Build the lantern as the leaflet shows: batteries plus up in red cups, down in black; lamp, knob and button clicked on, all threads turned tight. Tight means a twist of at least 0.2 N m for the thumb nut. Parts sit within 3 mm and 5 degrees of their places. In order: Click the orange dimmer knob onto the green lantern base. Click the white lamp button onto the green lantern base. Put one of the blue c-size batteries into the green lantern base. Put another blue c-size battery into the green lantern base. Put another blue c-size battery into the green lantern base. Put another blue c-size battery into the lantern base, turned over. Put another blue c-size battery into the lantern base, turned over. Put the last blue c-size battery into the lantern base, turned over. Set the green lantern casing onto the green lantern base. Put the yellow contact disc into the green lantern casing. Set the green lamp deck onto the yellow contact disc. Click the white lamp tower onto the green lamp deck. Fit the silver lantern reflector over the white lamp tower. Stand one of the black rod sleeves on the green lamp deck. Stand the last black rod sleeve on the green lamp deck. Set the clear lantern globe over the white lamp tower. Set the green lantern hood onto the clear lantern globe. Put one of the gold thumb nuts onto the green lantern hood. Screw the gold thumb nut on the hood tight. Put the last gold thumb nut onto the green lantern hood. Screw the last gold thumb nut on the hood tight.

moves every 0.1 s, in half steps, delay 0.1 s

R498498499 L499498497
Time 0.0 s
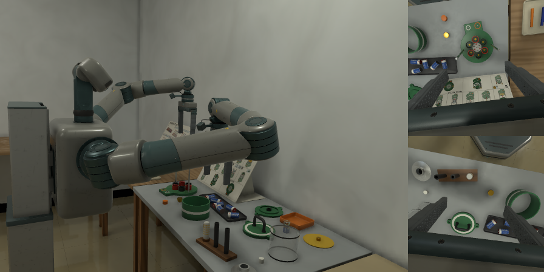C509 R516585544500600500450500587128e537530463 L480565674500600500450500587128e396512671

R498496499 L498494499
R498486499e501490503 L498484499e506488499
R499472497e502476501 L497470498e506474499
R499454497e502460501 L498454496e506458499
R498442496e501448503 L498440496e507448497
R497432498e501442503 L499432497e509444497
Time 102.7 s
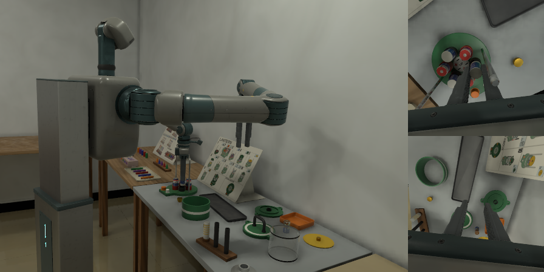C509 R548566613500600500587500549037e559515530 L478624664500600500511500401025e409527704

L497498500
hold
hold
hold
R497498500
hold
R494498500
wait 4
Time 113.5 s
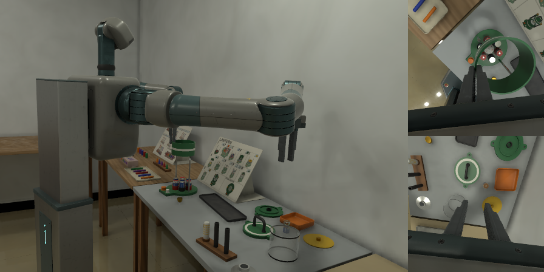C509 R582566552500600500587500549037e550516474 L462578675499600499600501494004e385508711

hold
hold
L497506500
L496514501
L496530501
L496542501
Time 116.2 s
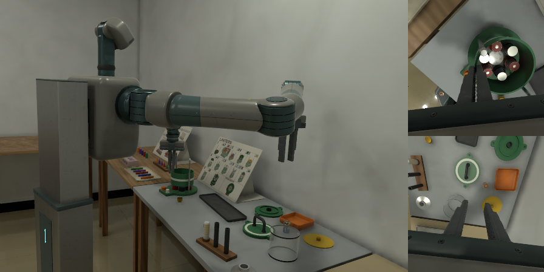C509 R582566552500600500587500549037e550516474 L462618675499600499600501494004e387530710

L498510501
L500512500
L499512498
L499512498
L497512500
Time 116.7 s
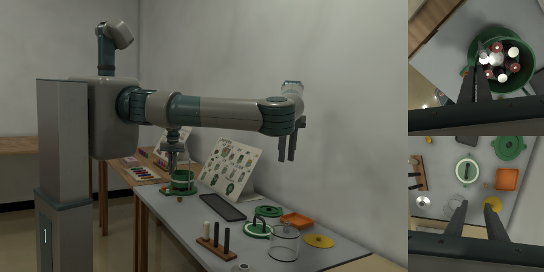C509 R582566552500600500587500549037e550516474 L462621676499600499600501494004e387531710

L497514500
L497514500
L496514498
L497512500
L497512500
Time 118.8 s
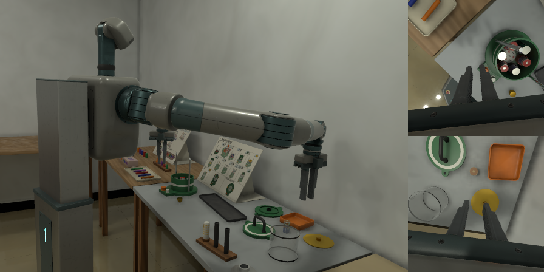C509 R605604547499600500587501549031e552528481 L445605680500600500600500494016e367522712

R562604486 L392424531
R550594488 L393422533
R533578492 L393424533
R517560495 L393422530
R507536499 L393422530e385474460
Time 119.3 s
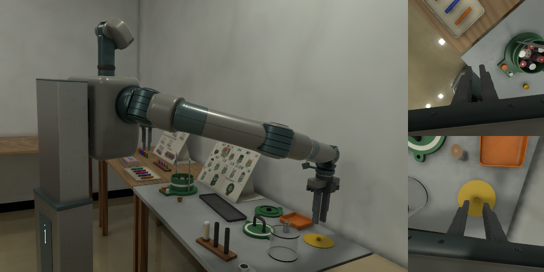C509 R617625544499600500587501549031e554537491 L424589687500600500600500494016e341515708

R502516499e502506511 L393422530
L393424530
L398426529
L410436525
L428448521
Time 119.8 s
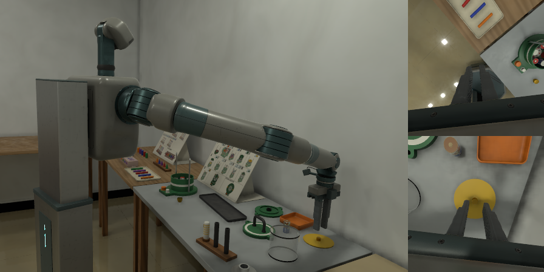C509 R618630544500600500587500549031e555538493 L402573693500600499600500494016e317511698

L454466514
L476482506501500502500
L491494502
hold
hold
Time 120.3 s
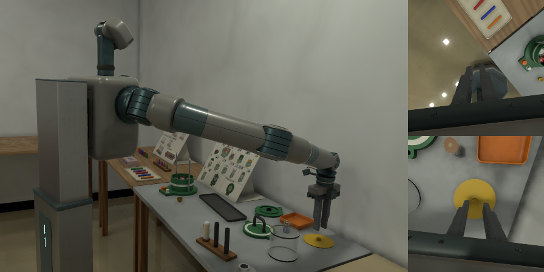C509 R618630544500600500587500549031e555538493 L393566696500600500600500493016e309512693

hold
R496516495
R495534494
R495548494
R496548495
R496542495
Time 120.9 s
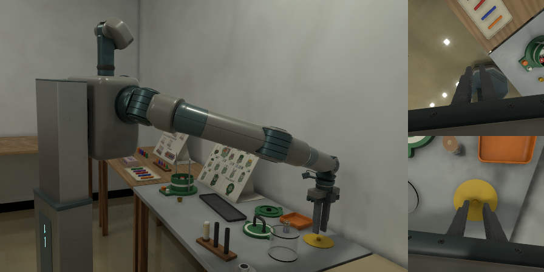C509 R618634544500600500587500549031e554540493 L393567696500600500600500494016e309512693

R497534497
R497522497
hold
hold
hold
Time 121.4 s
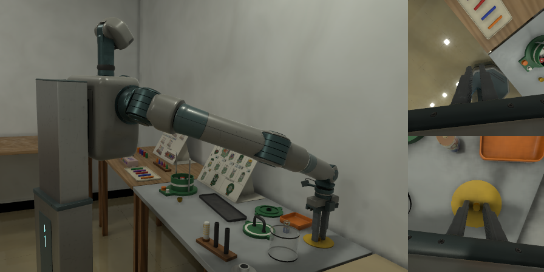C509 R618641543500600500587500549031e554544495 L393567696500600500600500494016e309512693

hold
R500498500499500498469
hold
hold
hold
R497486500
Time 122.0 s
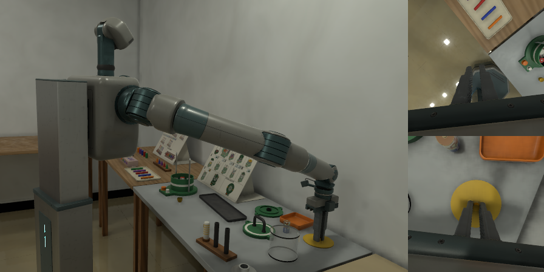C509 R618641543500600500587500549015e554544495 L393567696500600500600500494016e309512693

R497464500
R497434500
R494406502
R478400517
R449410545
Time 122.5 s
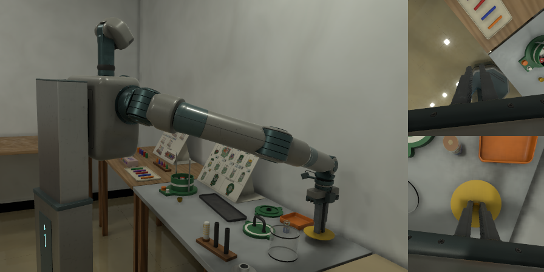C509 R618631544501600500587499549015e554540492 L393567696500600500600500494016e309512694

R423430570
R405448586
R399456591501500502500
R398460593
R396460594e509490529
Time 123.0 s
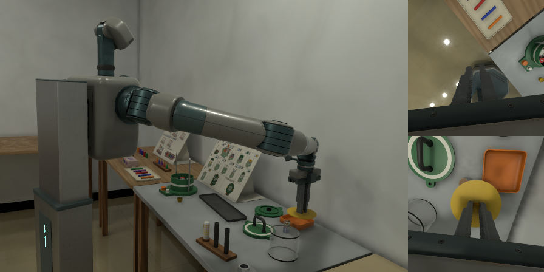C509 R601618558501600500587499549015e554534489 L393567696500600500600500494016e309512694

R397462595
R396462594
R396464594
R398462593
R396462594
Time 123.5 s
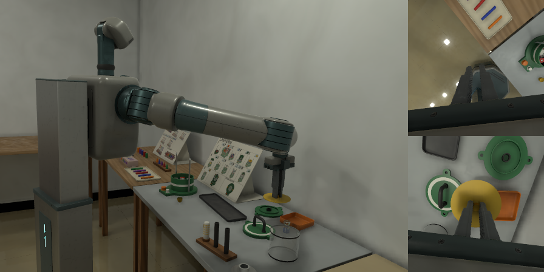C509 R580611578501600500587499549015e556533495 L393567696500600500600500494016e309512694

R398462593
R399460594e512496583
R399460594e510496590
R398462593e508490597
R398462593e503496601
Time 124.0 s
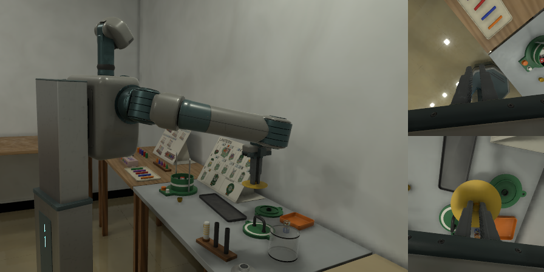C509 R560603598501600500587499549015e559533511 L393567696500600500600500494016e309512693

R398462593e499496608
R398462593e494496612
R398462593501500502500e490492616
R398462593
R398462593
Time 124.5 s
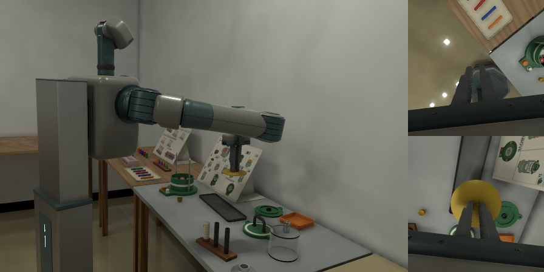C509 R538596617500600500587500549015e558531532 L392567696500600500600500494016e309512693

R398462593
R399462591
R399462591
R399460591
R398466593
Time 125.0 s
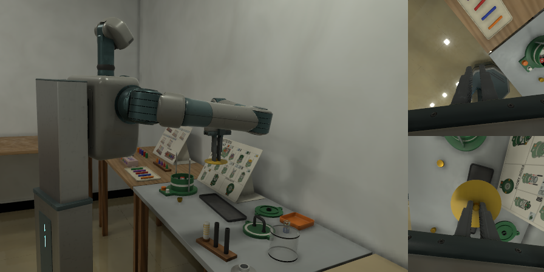C509 R517588637500600500587500549015e553529557 L392567696500600500600500494016e309512693

R396474594
R396484594
R396490594
R396498594503500500500
R396504594
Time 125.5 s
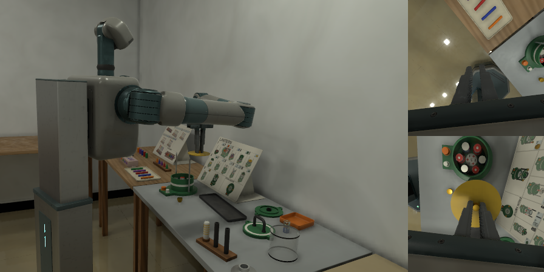C509 R496584657500600499587500549015e540526581 L392567696500600500600500494016e309512694

R402522589
R413548579
R434582558
R462610533
R484624512
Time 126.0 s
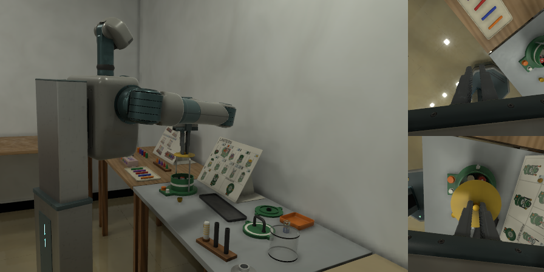C509 R478593674500600500587500549015e523529600 L392567696500600500600500494016e309512694

R497622500
R500606497
R500584497
R500558497
hold
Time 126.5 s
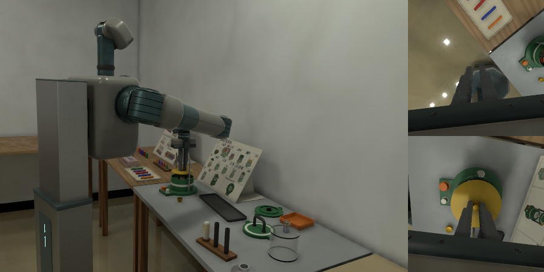C509 R477616675500600500587500549015e519542600 L392567696500600500600500494016e309512694

hold
hold
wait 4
R502498496
hold
hold
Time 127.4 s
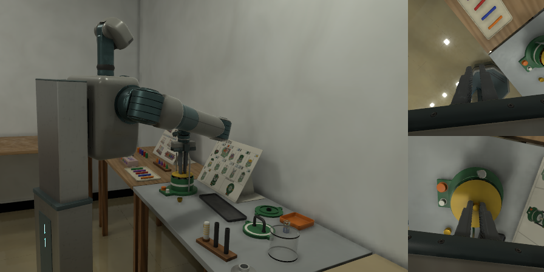C509 R477618675500600501587500549015e518544600 L392567696500600500600500494016e309512694

R500500494
R500504494
R500508494
R500510494
R502510496
R502510496
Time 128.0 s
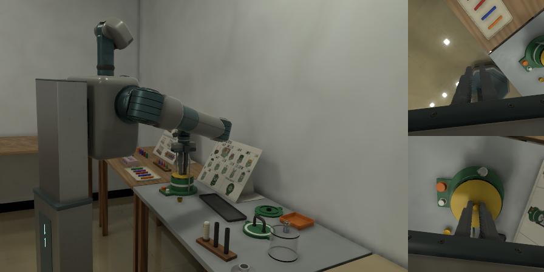C509 R477620674500600501587500549015e519545599 L392567696500600500600500494016e309512694

R500510497
R500512497
R500512497
R500512497
R499512498
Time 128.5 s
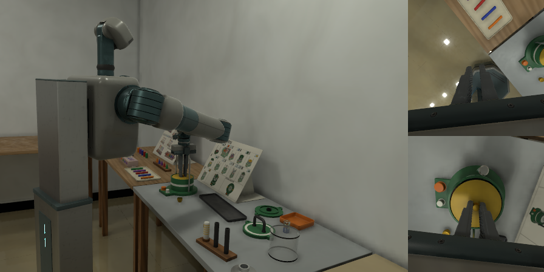C509 R477623674500600501587500549015e518547599 L392567696500600500600500494016e309512694

R499512498
R497508497
R499504496
hold
R500500497
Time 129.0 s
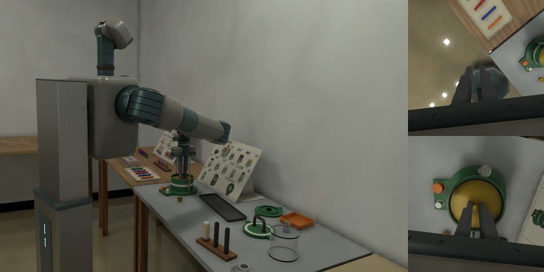C509 R477625674500600501587500549015e518548599 L392567696500600500600500494016e309512694

hold
hold
R500500497500500500512
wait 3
R500494497
R500474497
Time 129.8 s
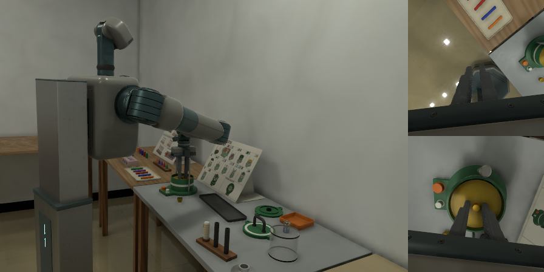C509 R477625674500600500587500549027e518548599 L392567696500600500600500494016e309512694

R502450496500502500513
R509424492500508500500
R519406486500516500500
R533388479500522500500
R540378473500526500500
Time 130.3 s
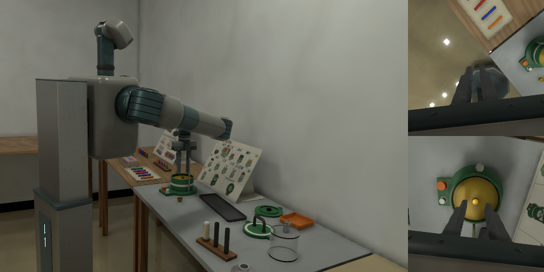C509 R478615673500600500589500546040e520542598 L392567696500600500600500494016e309512694

R544370472500530500500
R547368469500532500500
R552374465498532501500
R562386459498530501500
R584426447498530501500
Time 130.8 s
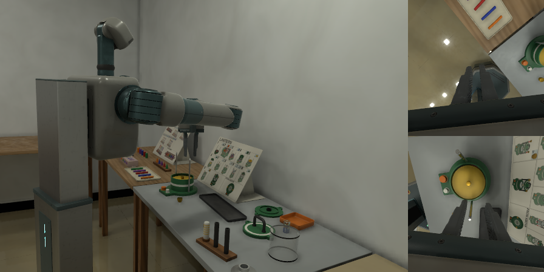C509 R488590668500600501597500526040e529528593 L392567696500600500600500494016e309512694

R602468437500530500500
R614510429499530498500
R618532428499530498500
R615544428499530498500
R614548429498532501500
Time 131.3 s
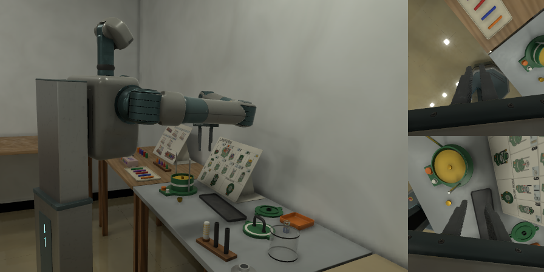C509 R508583656500600501600500505040e542525578 L393567696500600500600500494016e309512694

R612550428500532500500
R615548428500532500500
R615548428500530500500
R615548428500530500500
R615548431500530500500
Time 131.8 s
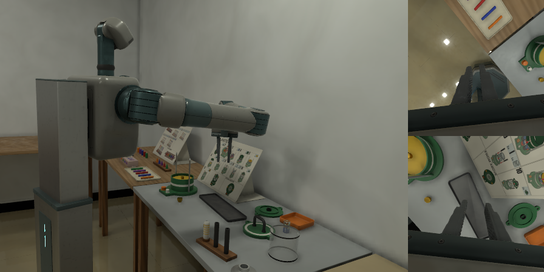C509 R531593642500600500598500482040e551531559 L392567696500600500600500494016e309512693

R614550429499530498500
R615550431499530498500
R612554431499530498500
R612558431502532499500
R609562433502532499500
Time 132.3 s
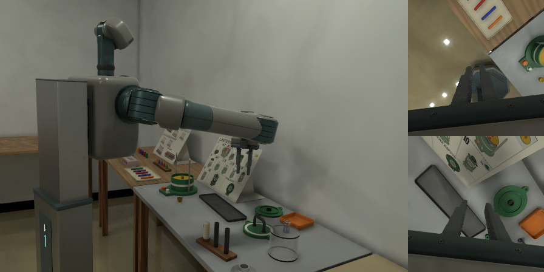C509 R555604629500600500592500462040e556535543 L392567696500600500600500494016e309512693

R606570433502532499500
R602574437500530500500
R590576442499530498500
R578572450500528497500
R553566467500520497500
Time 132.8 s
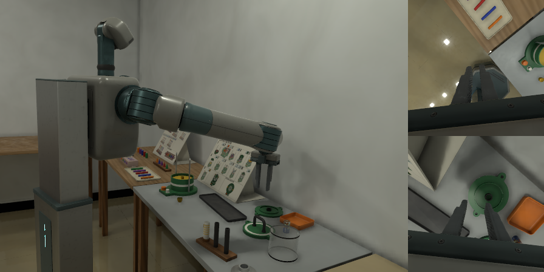C509 R577618616499600500581501442040e556541534 L392567696500600500600500494016e309512693

R530556479
R511538491
hold
hold
hold
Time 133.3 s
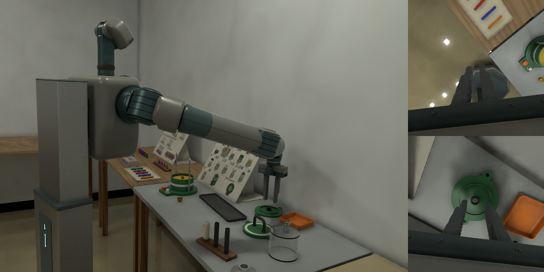C509 R584629612500600500576500435040e555546533 L392567696500600500600500494016e309512693

hold
R499516498
R496532498
R496546498
R496546498
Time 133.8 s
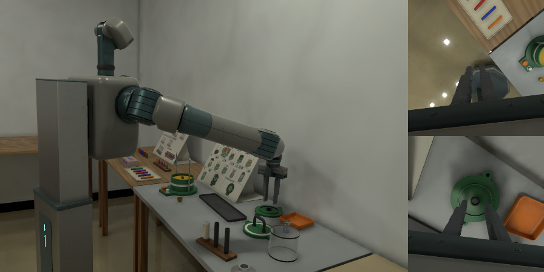C509 R584632611500600500576500435040e555547533 L392567696500600500600500494016e309512693

R499542498
R497536497
R499522498
hold
hold
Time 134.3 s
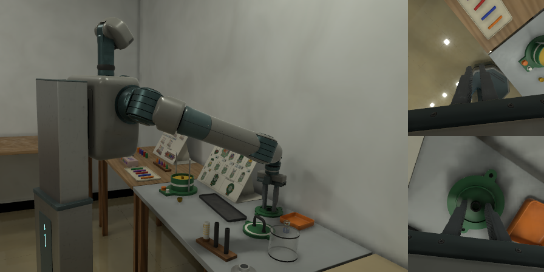C509 R584640612500600500576500435040e553551535 L392567696500600500600500494016e309512693

R499500498
hold
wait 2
R499498498501502502460
hold
hold
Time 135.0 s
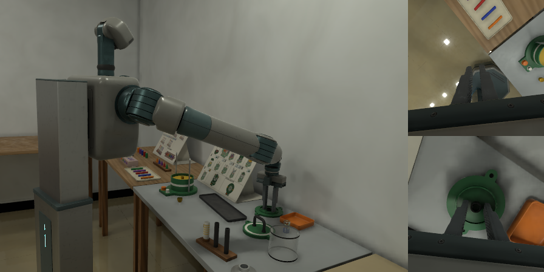C509 R583641612500600500576500435023e553552535 L392567696500600500600500494016e309512693

R500498497500500500500
R500494497
R499476498
R496450501500498500500
R487422506500488500500
R474400512500476500500
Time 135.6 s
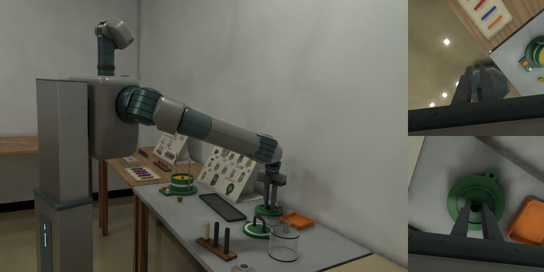C509 R583638612500600500576500435023e554550534 L393567696500600500600500494016e309512693

R463384519500466500500
R456376523500462500500
R453372525500460500500
R452370527498462501500
R452368527498462501500
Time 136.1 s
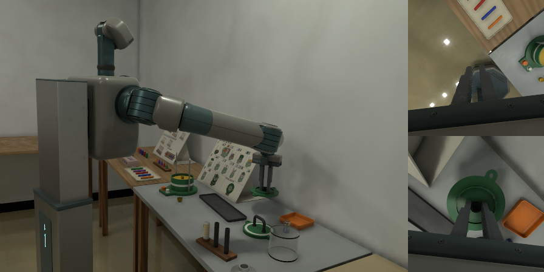C509 R576615616501600500588500453023e557540533 L392567696500600500600500494016e309512693

R450368528498460501500
R450368528500460500500
R446370529501460502500
R435386535500460500500
R421408543498460501500
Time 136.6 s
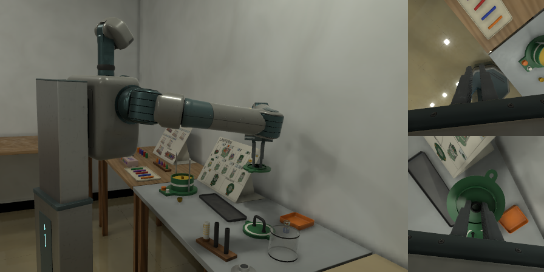C509 R566589622501600500598499479023e558528537 L392567696500600500600500494016e309512693

R402446555498460501500
R390476562498462501500e482486574
R381498567500460500500e478496581
R379506569501460502500
R378508570501460502500
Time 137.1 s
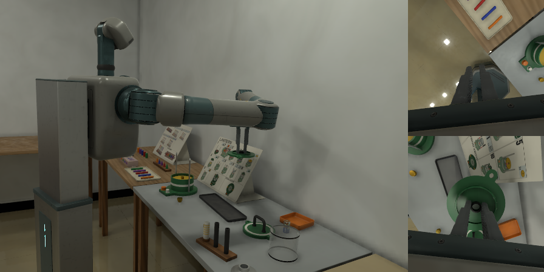C509 R547578633501600500600500507023e555522550 L392567696500600500600500494016e309512693

R378508567501462502500
R379508569500462500500
R379508569500460500500
R378508570501460502500
R378506570501460502500
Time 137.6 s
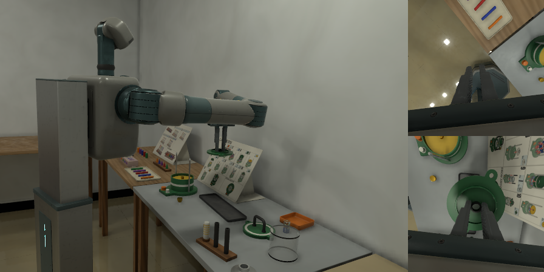C509 R522580648500600500594500535023e548523568 L392567696500600500600500494016e309512693

R378506567503462500500
R379506569503462500500
R379508569503460500500
R379508569500460500500
R385510563500460500500
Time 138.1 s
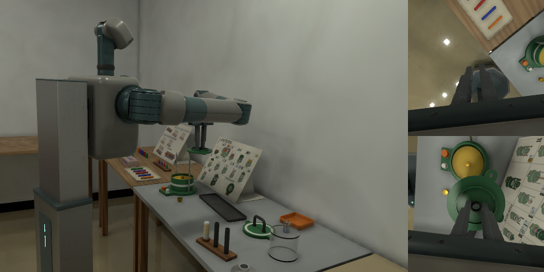C509 R497582663500600500580500560023e535524587 L392567696500600500600500494016e309512694

R398514557502462499500
R428524539503474500500
R458534521503486500500
R484528506501494502500
hold
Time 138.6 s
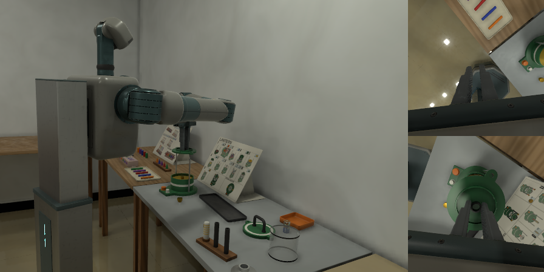C509 R478586674500600500564500577023e522525601 L392567696500600500600500494016e309512694

hold
R497498497
hold
hold
R500498497
